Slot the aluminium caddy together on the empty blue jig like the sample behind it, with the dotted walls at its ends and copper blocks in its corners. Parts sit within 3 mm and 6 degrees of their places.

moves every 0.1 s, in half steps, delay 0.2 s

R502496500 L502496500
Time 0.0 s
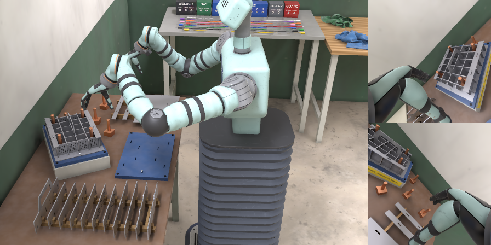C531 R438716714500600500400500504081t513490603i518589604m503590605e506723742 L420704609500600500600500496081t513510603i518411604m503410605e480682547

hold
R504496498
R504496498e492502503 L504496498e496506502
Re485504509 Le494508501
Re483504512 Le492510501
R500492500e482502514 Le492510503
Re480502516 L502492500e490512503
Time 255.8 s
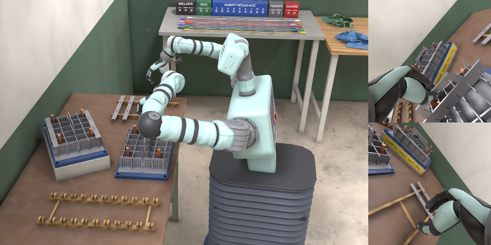C531 R467735728500600500402500479031t513517604i518561605m503561605e554713763 L462729633491600500599509495000t512466604i517455605m503455606e475692558

L502504496502500500500
hold
L502496498
hold
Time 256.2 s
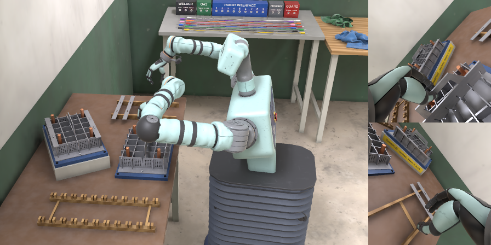C531 R467735728500600500402500479031t513517604i518561605m503561605e554713763 L462734633491600501599509496000t512466604i517455605m503455606e473695559

hold
hold
hold
L501496494
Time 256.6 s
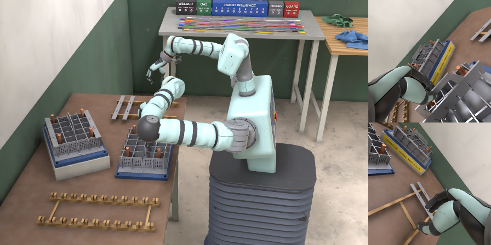C531 R467735728500600500402500479031t513517604i518561605m503561605e554713763 L462734633491600501599509495000t512466604i517455605m503455606e473696558

hold
hold
hold
L500500498500506500500
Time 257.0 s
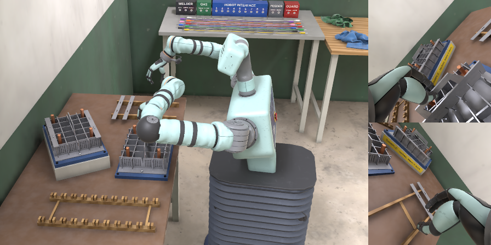C531 R467735728500600500402500479031t513517604i518561605m503561605e554713763 L462734632491600501599509496000t512466604i517455605m503455606e474696558

L500504498498510500500e495530493
L500506496498510500500
L500504496498510500500
L500500498
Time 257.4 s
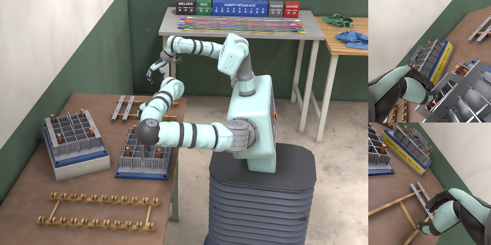C531 R467735728500600500402500479031t513517604i518561605m503561605e554713763 L462735632491600500599509491000t512466604i517455605m503455606e473698557

hold
hold
hold
hold
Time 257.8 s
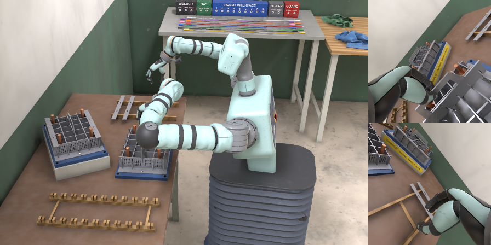C531 R467735728500600500402500479031t513517604i518561605m503561605e554713763 L461735632491600500599509487000t512466604i517455605m503455606e473701556

L502510498
L502522498
L502526498
L502524498
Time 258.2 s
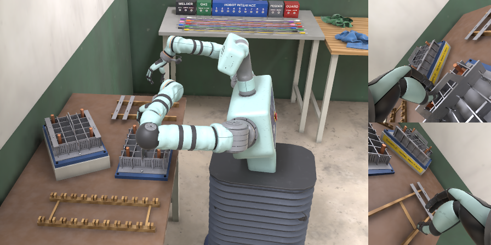C531 R467735728500600500402500479031t513517604i518561605m503561605e554713763 L462738632491600500599509487000t512466604i517455605m503455606e473702557

L504524498
L504520498
L502510496
hold
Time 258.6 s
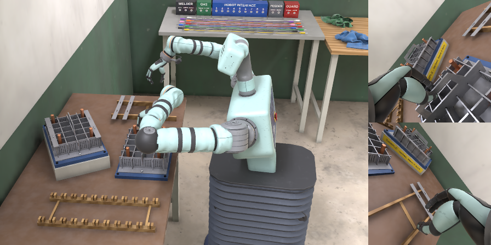C531 R467735728500600500402500479031t513517604i518561605m503561605e554713763 L462744633491600500599509487000t512466604i517455605m503455606e472706557

L502498498
hold
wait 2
L502506496
L502514496
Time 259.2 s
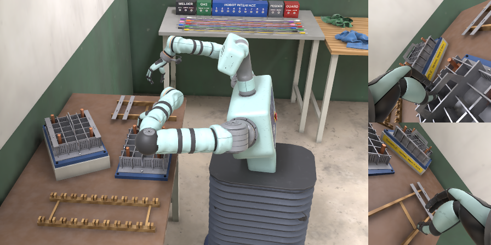C531 R467735728500600500402500479031t513517604i518561605m503561605e554713763 L462745633491600500599509487000t512466604i517455605m503455606e472707557

L502518498e498528502
L502516498
L500508498
Lt500495499i500503499
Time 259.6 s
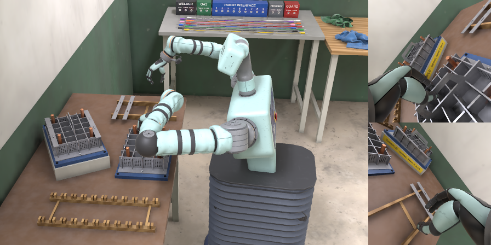C531 R467735728500600500402500479031t513517604i518561605m503561605e554713763 L462748632491600500599509487000t512466604i517455605m503455606e472710557

Lt500498500i500501500m500501500
Lt500501500i500499500m500499500
Li500499500m500498500
Lt500502500i500498500m500498500
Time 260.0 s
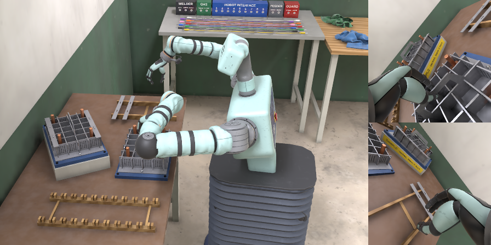C531 R468735728500600500402500479031t513517604i518561605m503561605e554713763 L462749633491600500599509487000t512467605i517454605m503455606e472712557

Lt500502500i500497500m500497500
Lt500506500i500494500m500493500
Li500496500
Lm500496499
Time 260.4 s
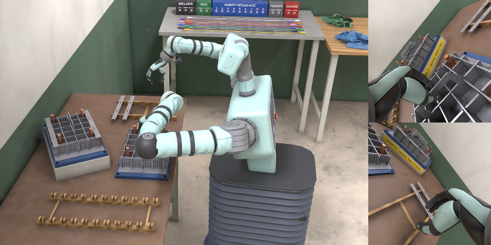C531 R467735728500600500402500479031t513517604i518561605m503561605e554713763 L461749632491600500599509487005t512469605i517451605m503452606e472712557

Li500499500
hold
hold
Lm500501500
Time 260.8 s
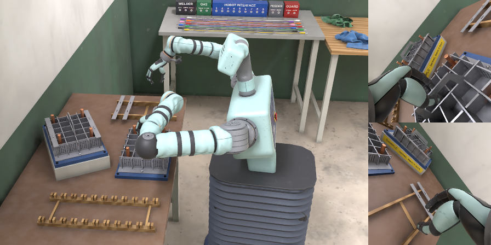C531 R467735728500600500402500479031t513517604i518561605m503561605e554713763 L461749632491600500599509487014t512474605i517448605m503447605e472712557

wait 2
Rt500499501i500502501
Rt500493502i499509502m500492495
Rt500484501i498517501m501479481
Rt500478499i496523498m501478468
Rt500481498i496516498m501485466
Rt500487498i498509499m500495480
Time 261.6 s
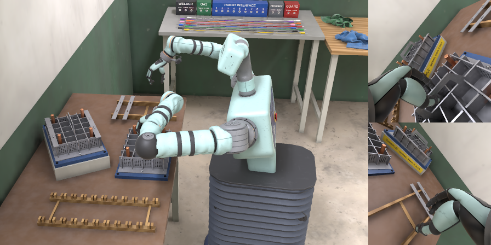C531 R467735728500600500402500479038t513510606i517570607m504551598e554713763 L461749632491600500599509487014t512474605i517448605m503448605e472712557

Ri499504499m501499490
Rt500497499m501500496
Rm501500497
Rm500500498
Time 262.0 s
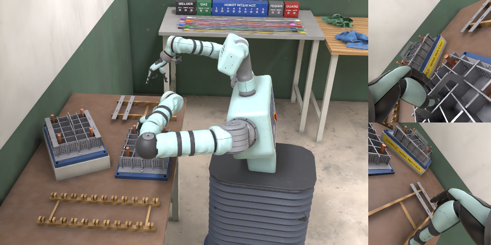C531 R467735728500600500402500479058t513491604i513587605m505536566e554713763 L461749633491600500599509487014t512474605i517448605m503448605e472712557

hold
R498498498t500509500i499495501 L502488498
R490502497498504500500t500513496i499490497 L502472498
R480508496498506502500t500515490i500489494 L501452494
R472514497498508502500t500513487i500488487 L499434490
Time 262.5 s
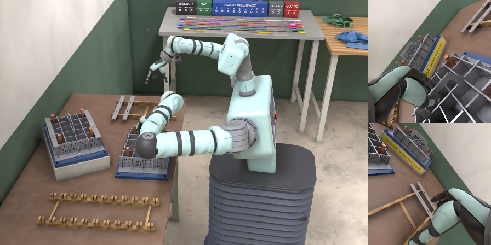C531 R467735728500600500402500479058t513492604i513587604m505536562e554713763 L462749633491600500599509487014t512474605i517448605m503448605e472711557

R464518496496510502500t500511490i500489489 L493438471500500502500
R456522495494514501500t501510495i501490493 L482460438500498502500e519496438
R450526495494516501500t500502500i500500499 L475480415e527520414
R446526494496514502500t500505499i501495498m500500499 L471492407502498502500e538524409
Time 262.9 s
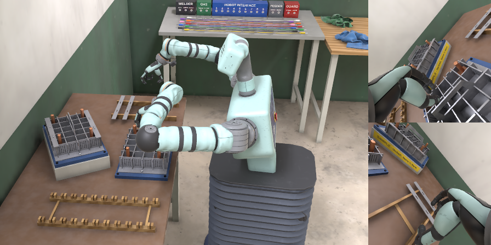C531 R461738728500600497401499485030t513510592i513570593m505536562e548717762 L461737630490600500599510487014t512474605i517448605m503448605e473702553

R448526495496514504500t500503500i500496500m500500501 L472498405e545526410
R450526497496516504500t500502499i501496499m500500499 L473500407500498502500e551524415
R450530499494516503500t500498500i500499501m500500501 L471498407500496502500e559516418
R452532499496512504500t500498500i500499500 L471498407500496502500e564510424
